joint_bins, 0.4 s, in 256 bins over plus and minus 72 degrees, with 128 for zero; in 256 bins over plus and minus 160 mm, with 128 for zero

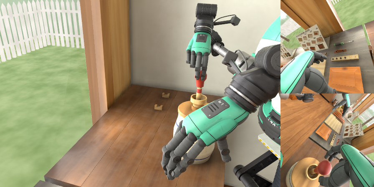R joints 140 68 -80 121 126 -82 4, 355 -141 347, 0 -2 -100, 49 87 -2, 50, tips 15 14 124, 23 79 125, 6 80 125, -10 40 66, -22 39 59. L joints 90 45 -27 100 59 -115 29, 539 280 338, 0 0 -100, -100 0 0, 96, tips 15 12 123, 21 -106 124, 4 -106 125, -13 -107 122, -28 -104 102. Torso joints 175. Base. Camera 710 626 652, -16 -89 -42, -98 18 -1

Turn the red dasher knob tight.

110 109 134 102 158 104 50 132 128 128 128 128 128 128 128 128 128 128 128 128 128 128 128 128 128 128 128 128 128 128 255 128 128 128 128 128 128 128 128 128 128 128 128 128 128 128 128 128 128 128
